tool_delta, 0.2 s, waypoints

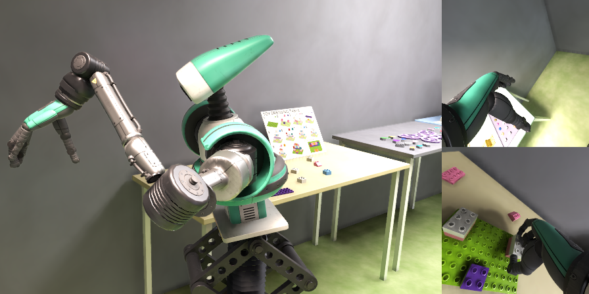R -37 651 2064, -2 100 1, -56 -2 83, 26, tips 14 19 107, 18 76 107, 6 45 63, -10 43 56, -22 41 51. L -372 264 904, 0 100 0, 99 0 17, 96, tips 15 12 123, 21 -106 124, 4 -106 125, -13 -107 122, -28 -104 102. Base. Camera 1428, 0 25 97, 100 -2 0

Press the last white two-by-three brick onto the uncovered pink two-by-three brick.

R500499501500500502502t499499500i500501500m500500500r500499501l501499501 L501500500500500500500 B501500500
